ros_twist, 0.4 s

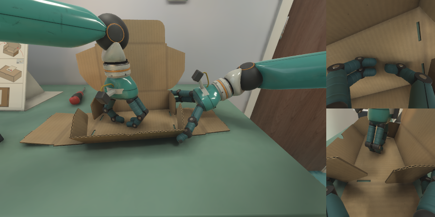R 518 -68 23, 6 88 -47, 99 -1 11, 126, tips 0 -100 127, 12 104 127, -12 90 137. L 520 59 -3, 0 -1 -100, 40 92 -1, 15, tips 0 16 125, 12 -16 126, -12 -16 126. Base. Head -7 28. Camera 192 -11 220, 88 -10 -47, -12 -99 0

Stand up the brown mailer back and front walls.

right_twist: {linear: {x: 0.002, y: -0.005, z: 0.007}, angular: {x: 0.01, y: 0.12, z: -0.02}}
right_gripper: {position: 0.126}
right_thumb: {thumb_x: 0.000, thumb_y: 0.050, thumb_z: 0.028}
right_index: {index_x: 0.000, index_y: -0.027, index_z: 0.017}
right_middle: {middle_x: 0.000, middle_y: -0.019, middle_z: 0.006}
left_twist: {linear: {x: 0.000, y: 0.000, z: 0.000}, angular: {x: 0.00, y: 0.00, z: 0.00}}
left_gripper: {position: 0.023}
left_thumb: {thumb_x: 0.000, thumb_y: 0.000, thumb_z: 0.000}
left_index: {index_x: 0.000, index_y: 0.000, index_z: 0.000}
left_middle: {middle_x: 0.000, middle_y: 0.000, middle_z: 0.000}
cmd_vel: {linear: {x: 0.000, y: 0.000}, angular: {z: 0.000}}
head: {pan: 0.00, tilt: 0.00}
